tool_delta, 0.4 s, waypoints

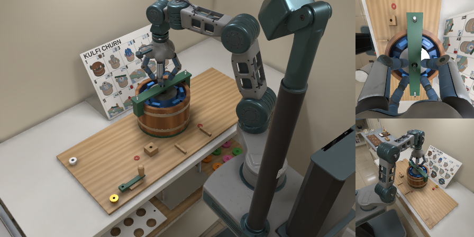R -60 798 1111, 0 100 0, 5 0 100, 47, tips 0 -33 157, 33 0 156, 0 33 156, -33 0 157. Base. Camera 1039, 0 68 74, 100 0 0

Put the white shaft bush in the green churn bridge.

R560451489500500501455t500512495i483500492m500483492r517500492 B500500500
